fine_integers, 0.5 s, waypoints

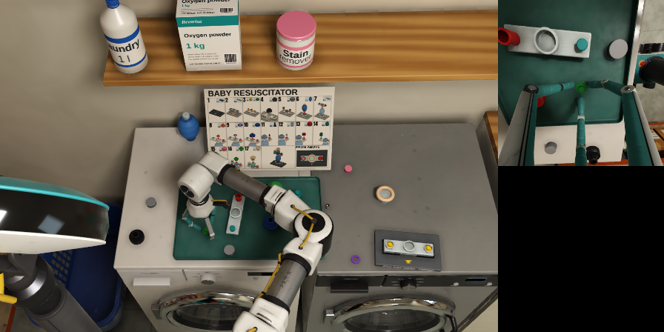R 541 -68 26, 0 0 -100, -84 54 0, 32, tips 0 -23 200, 20 11 199, -20 11 200. Base. Camera -200 -289 1564, 54 5 -84, 3 -100 -4
54111,-6817,2559,-15092,27518,-13,3245,0,-2252,19954,1953,1139,19926,-1964,1147,19980,0,0,0

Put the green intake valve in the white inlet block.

54117,-6808,1942,-15088,27514,-10,2866,0,-1952,19954,1753,1039,19926,-1664,947,19980,0,64,-2
